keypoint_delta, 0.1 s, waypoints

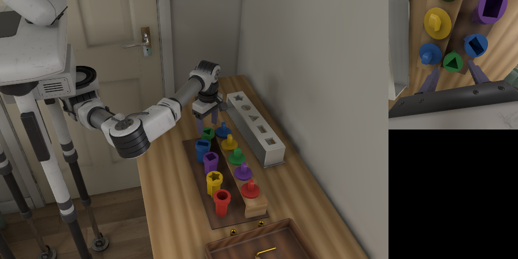R 41 824 1016, 0 100 -1, -66 0 -75, 68. Camera 943, -1 64 77, 100 1 0

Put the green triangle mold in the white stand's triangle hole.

R500524500500500500500500500
